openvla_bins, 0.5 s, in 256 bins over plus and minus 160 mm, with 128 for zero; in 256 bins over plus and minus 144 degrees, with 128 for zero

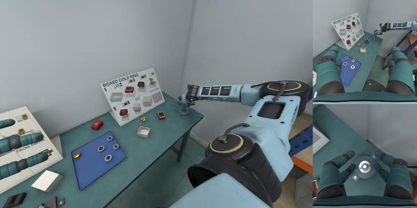R 214 -14 776, 6 20 98, 100 6 -7, 43, tips 19 -30 131, 19 29 131, -19 30 131, -19 -30 131. L -255 66 193, 42 -20 88, 91 11 -41, 112, tips 19 66 131, 19 -66 131, -19 -66 131, -19 66 131. Base. Camera 563, 0 -78 -63

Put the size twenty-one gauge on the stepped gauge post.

68 100 90 128 124 125 100 128 128 128 128 128 128 128 128 128 128 128 128 128 128 128 128 128 128 255 128 128 128 128 128 128 128 128 128 128 128 128 128 128 128
